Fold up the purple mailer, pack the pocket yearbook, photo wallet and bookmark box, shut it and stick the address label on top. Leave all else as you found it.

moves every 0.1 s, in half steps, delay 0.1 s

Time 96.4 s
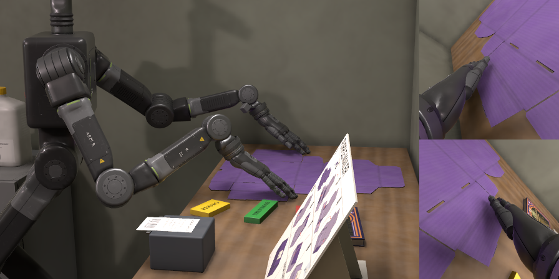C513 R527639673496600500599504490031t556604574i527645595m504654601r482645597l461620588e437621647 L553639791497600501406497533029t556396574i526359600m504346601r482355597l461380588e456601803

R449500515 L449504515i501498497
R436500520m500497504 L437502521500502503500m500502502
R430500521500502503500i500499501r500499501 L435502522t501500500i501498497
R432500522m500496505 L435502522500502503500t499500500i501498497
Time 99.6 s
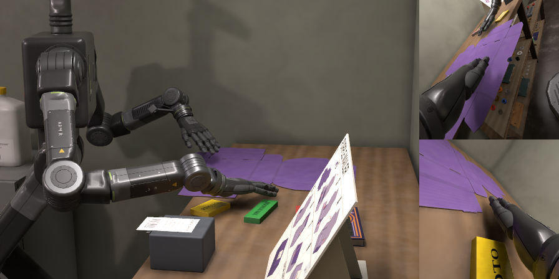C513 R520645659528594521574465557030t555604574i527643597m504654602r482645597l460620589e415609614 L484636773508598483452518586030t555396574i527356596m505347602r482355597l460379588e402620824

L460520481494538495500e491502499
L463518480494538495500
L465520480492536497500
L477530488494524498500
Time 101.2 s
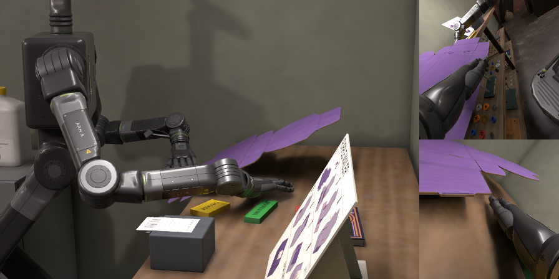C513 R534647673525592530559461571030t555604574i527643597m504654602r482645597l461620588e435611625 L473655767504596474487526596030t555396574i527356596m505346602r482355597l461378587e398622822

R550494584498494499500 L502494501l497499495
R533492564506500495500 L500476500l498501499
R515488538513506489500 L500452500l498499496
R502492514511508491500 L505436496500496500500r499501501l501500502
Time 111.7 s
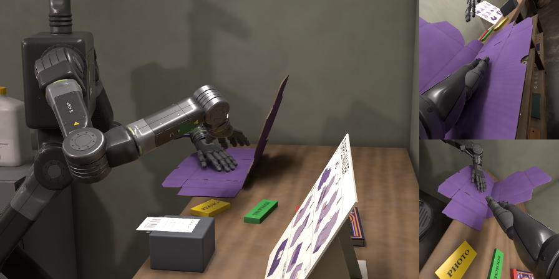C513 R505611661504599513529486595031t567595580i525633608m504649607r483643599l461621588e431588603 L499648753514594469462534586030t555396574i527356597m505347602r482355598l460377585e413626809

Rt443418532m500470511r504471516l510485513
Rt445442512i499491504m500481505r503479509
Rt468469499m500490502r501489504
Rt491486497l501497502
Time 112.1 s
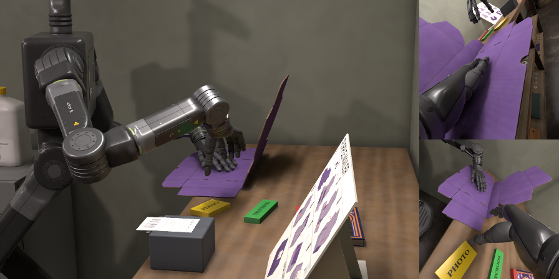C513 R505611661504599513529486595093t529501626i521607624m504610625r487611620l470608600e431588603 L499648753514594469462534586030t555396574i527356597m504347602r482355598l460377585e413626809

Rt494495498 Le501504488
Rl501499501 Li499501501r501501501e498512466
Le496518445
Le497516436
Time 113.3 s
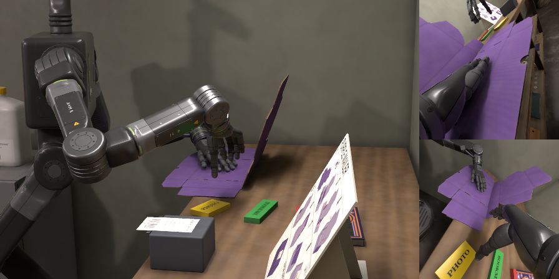C513 R505611661504599513529486595096t515488623i521606624m504606625r487607621l472604602e431588603 L499648753514594469462534586030t555396574i526356596m504347601r483355597l460377585e412629795

R505498558496504502500 Li501501501
R507500596493508502500 Lm499509510
R508500615493508502500
R510500616493510502500 Li501501501m499510510
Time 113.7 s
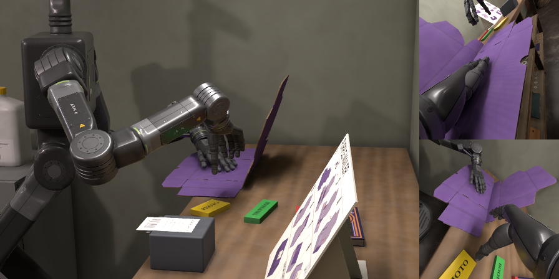C513 R505611671503599511532489594096t515488623i521606624m504606625r487607621l472604602e436591607 L499648753514594469462534586030t555396574i527356597m504347601r482355597l460377585e412629795

R508498615493510502500 Li501500500r500501501
R508498615493510502500 Li500501501
R508498615493510502500 Li500500499m498510510r500501501
R508500615493508502500 Li500501500r500501502
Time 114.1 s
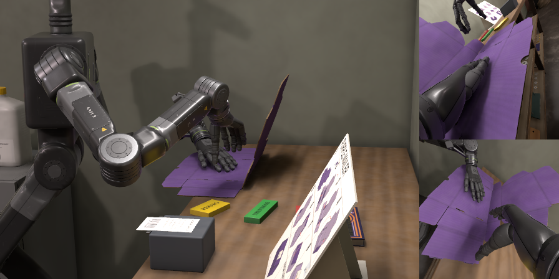C513 R507611693502600506538494592096t515488623i521606624m504606625r487607621l472604602e449596619 L499648753514594469462534586029t555396574i527357597m505347602r482355597l460377585e412629795

R507500616493508500500 Li500500499
R508510607494508501500 Li500500498r500501501
R510538591497506500500 Li500500498r500500499
R513568571497504500500 Li501499497r500501501
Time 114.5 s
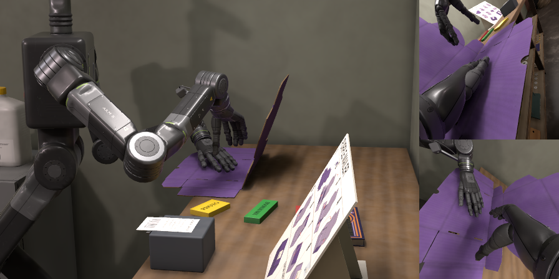C513 R508612715500600501544499590096t515488623i521606624m504606625r487607621l472604602e460598635 L499648753514594469462534586029t555396574i527357598m504347602r482355598l460377585e412629795

R511588560 Li501498496m498509510r500500501
R510588547 Li501498495
R504582528 Li501497494
R501562508 L493502510i501497494r500501500
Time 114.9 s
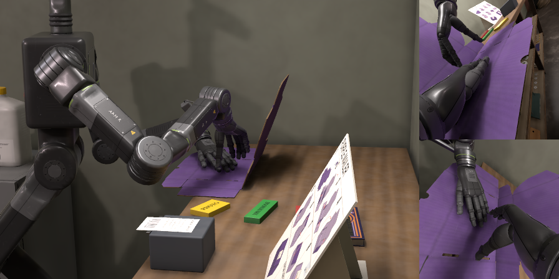C513 R511627728500600499545501589096t515488623i521606624m504606625r487607621l472604602e461604645 L499648753514594469462534586030t555396574i527355596m504346602r482355597l460377585e412629795

R498534499 L481476523505500504500i500501501m498511511r500501501l501502502e490494537
L462458535502502501500i499502504m498511511e480494552
R500514497 L445460539497506500500i499502504m500509508r499498497l501499498
L430476535491512499500i499502503m501498497r499497496l500498497
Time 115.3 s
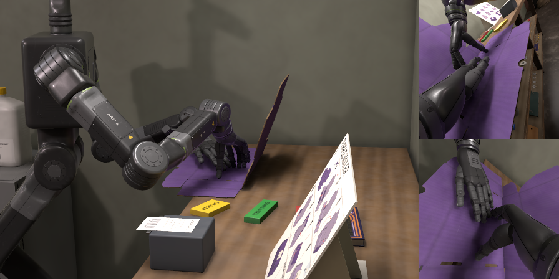C513 R511633729502600501545498589096t515488623i521606624m504607624r487607621l472604602e458607646 L496644756514594470462533586026t555396574i527355594m503355611r483357600l460379588e410629800

Rm500500502 L414498529487520498500m502494494
Rt501501501 L402514525485526497500i500501501m502491492
Rm499501502 L397522522482528497500m501493493e417494519
L397524522482526497500r500497496e419492513
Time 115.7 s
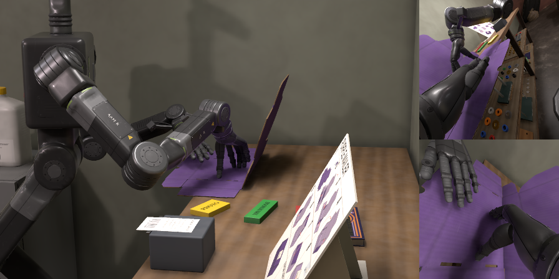C513 R511633729502600502545498589096t515487622i521606624m504606625r487607621l472604602e458607646 L479642762512591461473541587027t555396574i527357597m504351606r482357600l460377585e397628807

L397524522482526497500m500497496e423488511
L405530518482524497500m500497496
Rt501502500 L428548507482516497500m500497496
L454562496484508498500
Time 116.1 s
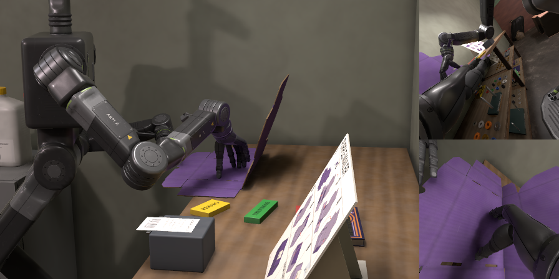C513 R511633729502600502545497589096t515487623i521606624m504606625r487607621l472604602e458607646 L459647766507586449489551585029t555396574i527357597m504348604r482357600l460377585e382626809

L480558490490504500500
Rt500501500 L496550492494502501500
L503544492
L508536486499494502500
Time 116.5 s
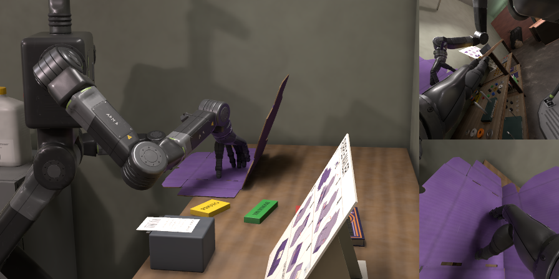C513 R511633729502600502545497589096t516488623i521606624m504606625r487607621l472604602e458607646 L453658764505581442493558581028t555396574i527357597m504349606r482357600l460377585e377626807

L521518471499482502500
L532504459500470500500
L538496451500466500500e475504460
Rt499500500 L532494459500470500500e478500476
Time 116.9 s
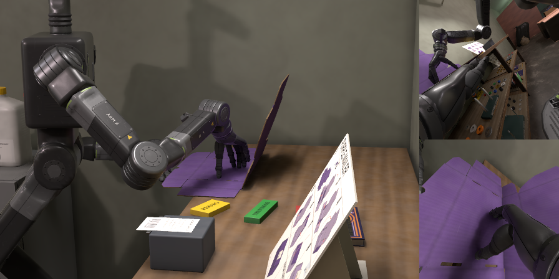C513 R511633729502600502545497589096t515489623i521606624m504606626r487607621l472604602e458607646 L456662759511581442485559579028t555396574i527357597m504349606r482357600l460377585e376627801

Rm499501500 L519496477500482500500e485498489
Le492498497
hold
Rt500501500 L503500500
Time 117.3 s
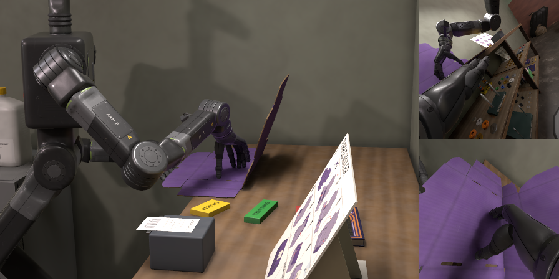C513 R511633729502600502545497589096t515488623i521606624m504606625r487607621l472604602e458607646 L460662754519581444474559576028t555396574i527357597m504349606r482357600l460377585e373627798

L503500500
Rt500502500
L503496500
Rt500503501 L504482495
Rt501504501 L506464492
Rm499501501 L505444494503500502500
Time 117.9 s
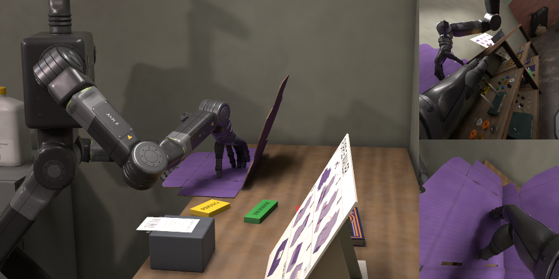C513 R511633729502600502545498589096t515489622i521606624m504607625r487607621l472604602e458607646 L461660753519581444474559576028t555396574i527357597m504349606r482357600l460377585e373627798

Rt500503501 L504432501508500503500l500501501
Rm499501502 L510426503512500504500
L521424505516500505500l500499499
L533426502522500506500e554506524
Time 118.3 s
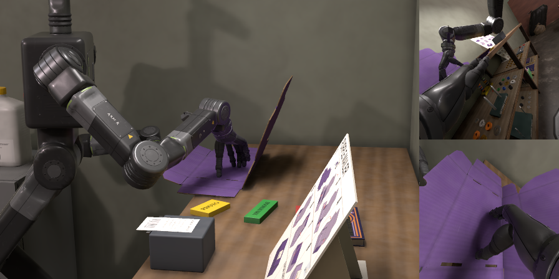C513 R511632729502600501545498589096t515489623i521606624m504606625r487607621l472604602e459606646 L461649753517584448472555579028t555396574i527357597m504349606r482357600l460380587e374627801

L544432500527500507500l500496496e580508523
Rt502503501m500503500 L557438497530500510500r499498497e604508521
Rm501503500 L565446495535500510500r499498497l498494494
L569458493536500511500r499497496
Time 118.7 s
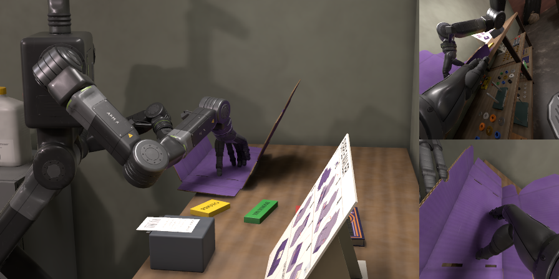C513 R511632729502600500545499589096t514489623i521606624m503606626r487607621l472604602e459606646 L468637754512592463470538587028t555396574i527357597m504349606r483357601l464383591e388628806

L569472493536500511500r500497496l496495494
Rt501500500m503499501 L562490493533500512500l495496494
Rt501501500 L552504496527498510500l495496494
R497514498496498505500m503498501 L532508496515498506500r496497496l498499498
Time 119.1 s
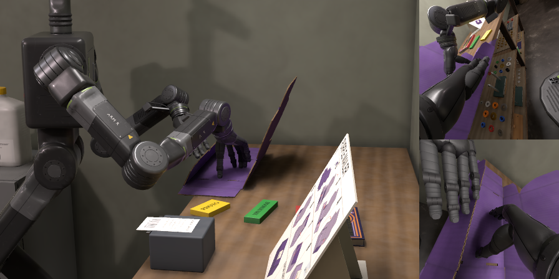C513 R512633729502600501546498589096t516491623i521606624m503609625r487607621l472604602e458606646 L480631754505599486468514594028t555396574i527357597m504349606r485358601l461376584e412626808

Lr495497495l500501502
Rt500501500m503497500 Lr495496495l502503504
Rm503496500 Lr494496494
Lr494496493
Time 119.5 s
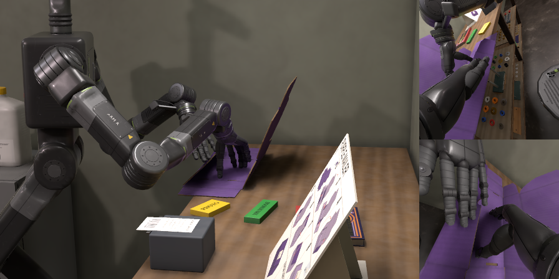C513 R512633729502600501546498589096t516491623i521606624m503609625r487607621l472604602e458606646 L483632753503600493468508594028t555396574i527357597m504349606r487358601l459376584e417625807

R494514498m503495501 Lr493496493
Rm503494502 L504502501r492496493
Lr492496492
Rt500501500m503493502 Lr491497492
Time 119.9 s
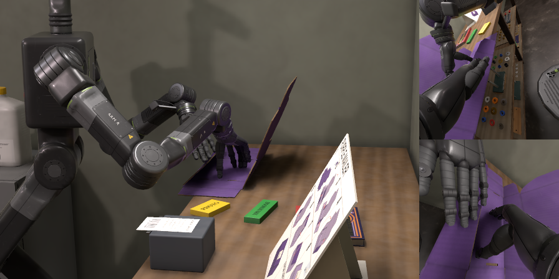C513 R512633729502600501546499589096t516491623i521606624m504609624r487607621l472604602e458606646 L483632753503600493468508594028t555396574i527357597m504349606r485356599l460377585e417625807

Rm503493502 L504498508502500501500r491497492
Rm503492502 L500476537499504502500
L499454566497506500500r495499498e510484534
Rm503491503 L503448577497502500500m499498497r501501503e512476548
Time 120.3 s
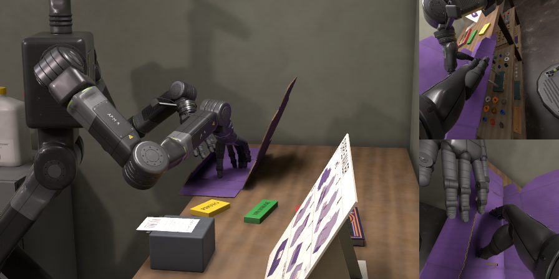C513 R512633729502600501546498589096t516491623i521606624m504609624r487607621l472604602e458606646 L483629758503600492470508595028t555396574i527357597m506349605r477352590l460377585e418624809

L512454568500492503500m497497496r505502506e518468557
Rt499502501m503491503 L528462557508478506500r506503507e525466550
Rm503491502 L539470548511468508500r504502504
Rm503491502 L545474540512462507500m500497496r502502502
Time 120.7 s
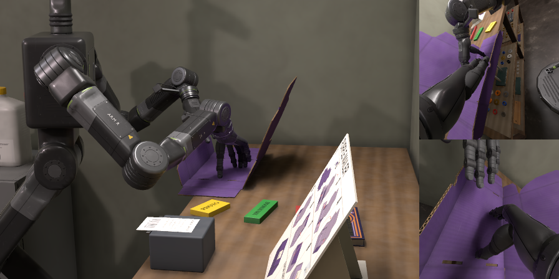C513 R512633729502600502546498589096t516490623i521606624m504608625r487607621l472604602e458607646 L486620770501600494462506592028t555396574i527357597m504349606r481354596l460377585e421619819

Rt499502500m503491502 L545476540512462507500e534472525
L545474540514462508500e535462533
Rm502490502 L540476537512466507500e533466526
L525484523508478503500
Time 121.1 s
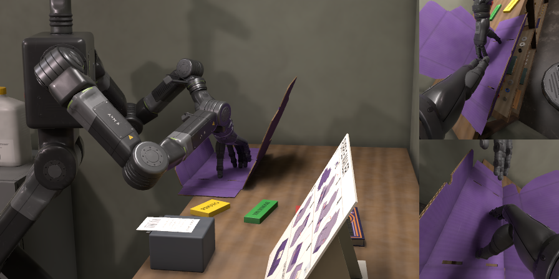C513 R512633729502600502546498589096t515490623i521606624m504608625r487607621l472604602e458607646 L495615779496600503440496580028t555396574i527357597m504349606r482355597l460377585e428613824

L509494509
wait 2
Rm502489502
hold
Rm502489501
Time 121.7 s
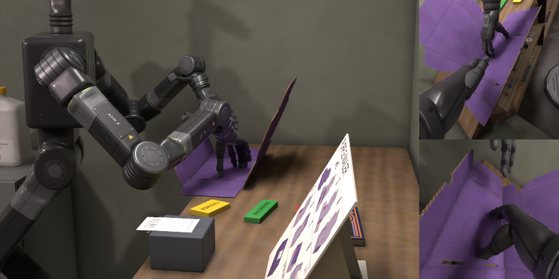C513 R512633729502600502546497589096t515490623i521606624m504607625r487607621l472604602e458607646 L497614781495600505435494575028t555396574i527357597m504349606r482355597l460377585e431610825

L501500496
hold
hold
Rm502490502
hold
Rt500502500
hold
hold
Rt501502501
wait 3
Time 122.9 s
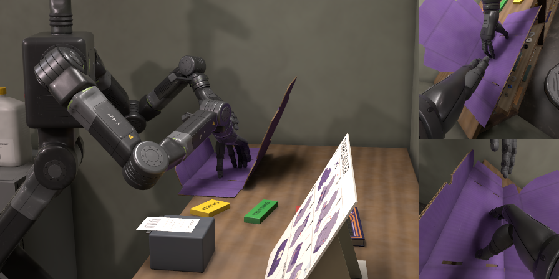C513 R512633729502600502545498589096t515490623i521606624m504606625r487607621l472604602e458607646 L497614781496600505435494575028t555396574i527357597m504349606r482355597l460377585e431610825

hold
Rm501491503
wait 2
Lt503502501i500501502
Lt519518512i498508510m500502502r500502503
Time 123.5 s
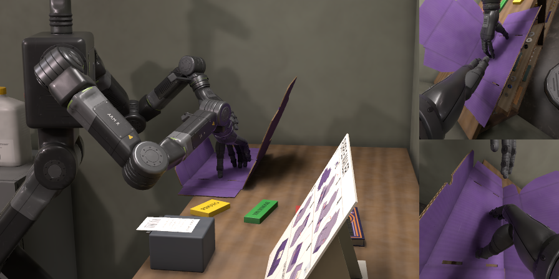C513 R512633729502600502545497589096t515491623i521606624m504606626r487607621l472604602e458607646 L497614781496600505435494575028t555396574i527357597m504349606r482355597l460377585e431610825

Lt522547530i496518517m500516512r502511511l502503504
Lt501576544i495533524m500530517r503522518l505506507
Rm501492501 Lt458591541i496526517m500539515r504527518l509513513
Lt442574522i498518509m500528507l509513512
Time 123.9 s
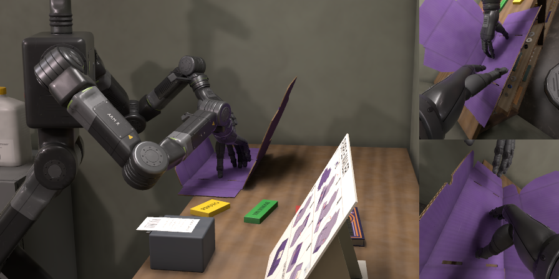C513 R512633729502600502545497589096t515491623i521606624m504606626r487607621l472604602e458607646 L497614781496600505435494575059t573451610i522382619m504372621r485370611l463381590e431610825

Lt454545505i499508503r502515507l506510509
Lt480521497r501511504l502504503
Lt493508498l502504503
Lt494503499m500501500
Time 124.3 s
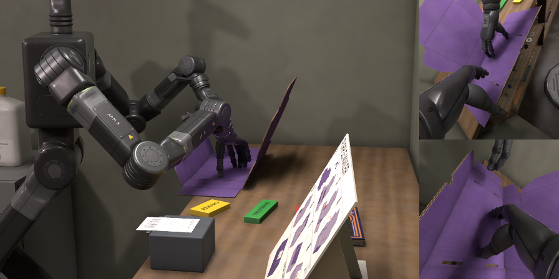C513 R512633729502600502545497589096t515491623i521606624m504606625r487607621l472604602e458607646 L497614781496600505435494575096t520511624i521394624m504393625r487391621l471394601e431610825

Lt495501499
Lt497500500
hold
Rm501493501
Lt500496501i500501501m500501500r500501500
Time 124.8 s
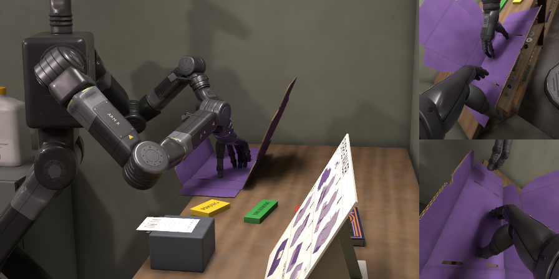C513 R512633729502600502545497589096t515491623i521606624m504606625r487607621l472604602e458607646 L497614781496600505435494575096t515513623i521394624m504394625r487393621l472395602e431610825

R495498494t501501500 L510486480497496498500t500489501i500511501m500507500r500507500l500504502
R495472494 L527468453491490491500t500489501i500517501m500512500r500512500l500509505
R496446495t501500500 L535454434489486487500t500487500m500513500r500513500l500508504
R500428497t499497500m500502500 L529456432489482487500t500488500i500511500m500512500r500513500l500506503
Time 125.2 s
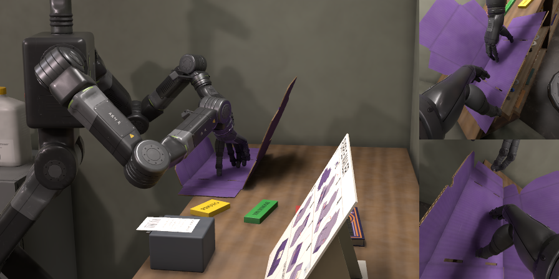C513 R511630729500600500545500589096t516492623i521606624m505600626r487607621l472604602e459606646 L501611775499600501431499573082t515502624i521408625m504402625r487402621l472401605e433611822

R485438489499510502500t499496500m499506499 L509472450490476490500t500487500i500512500m500512500r500513500l500507503
R466456472499526502500m499506499 L484496474493470492500t500486500i500512500m500512500r500513500l500508503
R449470458498538503500m499504499 L466512492496466495500t500494500i500505500m500512500r500511500l500510502
R444476454498540503500 L459514495498464496500t500496500i500504500m500505500r500505500l500511501
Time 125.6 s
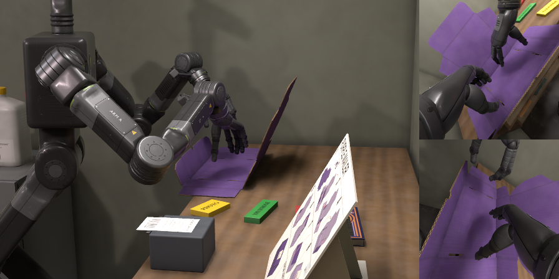C513 R507620726500600499554501584096t515488623i521606624m504605625r487607621l472604602e461603644 L502607767505600496420507560052t515486624i521422625m504417625r487418621l472410609e436612816

R446476456496542505500 L461514496500464497500t500498500m500505500r500503500l500509500
R449478455496542505500 L464516496500466497500t500497500i500503500m500499500
R447476454495542504500 L465518497500464497500t501487498i500508499m500503499e461528479
R447478454495542504500 L464516496500464497500t500499500i500501500m500501500r500501500
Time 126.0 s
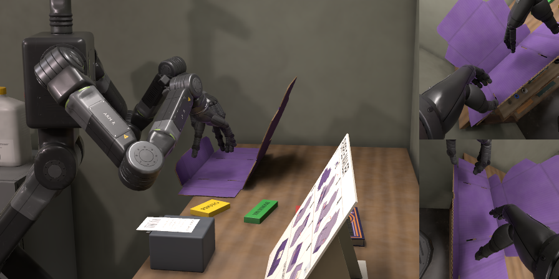C513 R497615717497600498576504565096t515488623i521606624m504606625r487607621l472604602e456605638 L495610766509600496408509539045t515483624i521424625m504422625r487422621l472421610e428618815

R447476454496542502500 L471510496500472497500t500492499i500504500m500504500
R447478454498542503500e497490480 Lt499506501i500496501m500500501
R460482466498530503500e505480479
R480490483498516503500e508484486 Lm500499500
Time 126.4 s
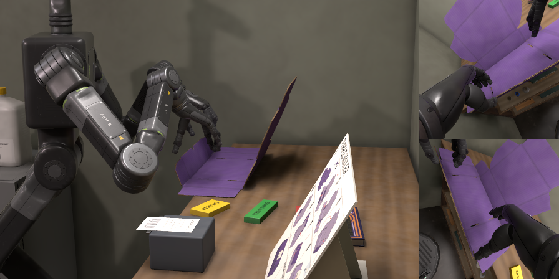C513 R486611708495600498591506541096t515488623i521606624m504606625r487607621l472604602e453605635 L490612766511599497403511523038t515479624i521426625m504424625r487423621l472421610e423622811

Lt500502500
R500500500
L499500502
hold
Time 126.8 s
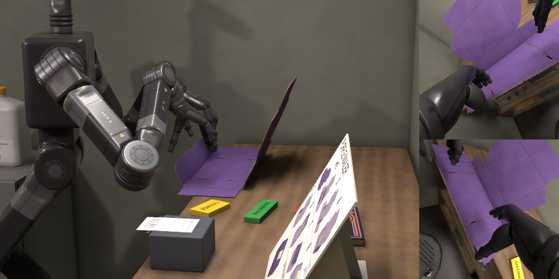C513 R485610706494600497592507537096t515488623i521606624m504606625r487607621l472604602e454603633 L491612766510599498403511524043t515483624i521424626m504424625r487423621l472421610e423622811

hold
hold
R498498499 L499498502
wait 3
L500524500t500497500i500504500m500503500r500503500l500502500
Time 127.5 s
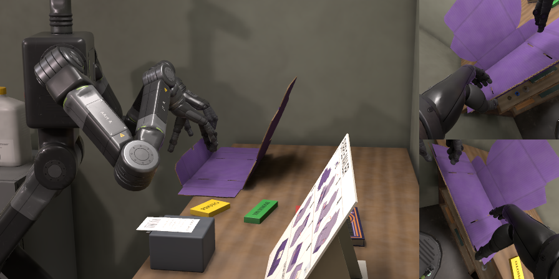C513 R485610706493600497592507538096t515488623i521606624m504606625r487607621l472604602e454603633 L490612766510599498403511524043t515482624i521424626m504424625r487423621l472421610e423622811

L503548500t500495500i500506500m500505500r500505500l500504500
L503564500i500506500
L503556500t500496500i500506500m500505500r500505500l500504500
L500538500t500496500i500506500m500505500r500505500l500504500
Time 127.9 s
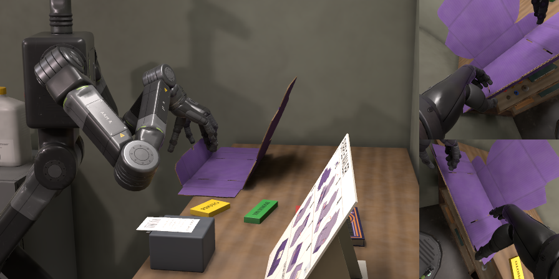C513 R485610706493600497592507538096t515488623i521606624m504606625r487607621l472604602e454603633 L491620766510599498403511524035t515479624i521429626m504428625r487427621l472424610e416623812

Li500506500m500505500r500505500l500504500
Lt500496500i500506500m500505500r500505500l500505500
Lt500496500i500506500m500505500r500505500l500505500
Lt500496500i500507500m500505500r500505500l500506500
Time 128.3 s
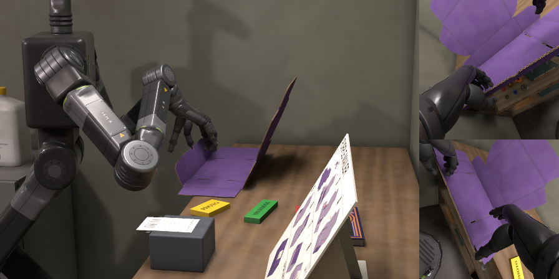C513 R485610706493600497592507538096t515488623i521606624m504606625r487607621l472604602e454603633 L491625766510599498403511524025t515475624i521436626m504434625r487433621l472429610e413624813

Lt500496500i500507499m500505500r500505500l501506500
Lt500496500i500507499m500505500r500505500l501506500
Lt500496500i500506500m500505500r500505500l500506500
Lt500495500m500505500r500505500l500506500
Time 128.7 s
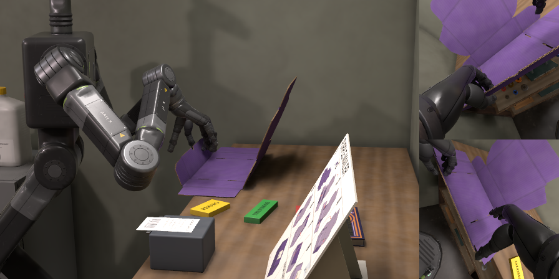C513 R485610706493600497592507538096t515488623i521606624m504606625r487607621l472604602e454603633 L491625766510599498403511524013t515470624i521445625m504440625r487439621l473436610e413624813

Lt500495500i500504500m500505500r500505500l500506500
Lt500495500m500505500r500505500l500506500
Lt500495500m500505500r500505500l500505500
Lt501492497i500506498m500501499r500508500l500507500
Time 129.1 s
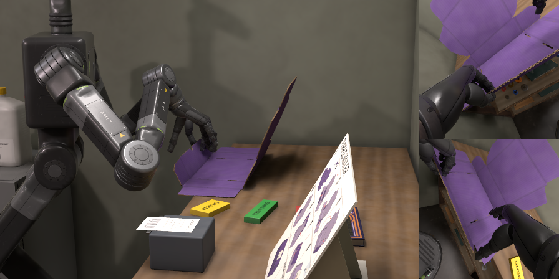C513 R485610706493600497592507538096t515488623i521606624m504606625r487607621l472604602e454603633 L491624766510599498403511524004t515466625i521448626m504446625r487445622l472444610e413624813

Lt503477490i499515494m500504497
Lt505465481i498522489m501508495
L500500500t505462479i496523487m501508495r502507497
L500500500t505461479i495525487m500508496r502508496
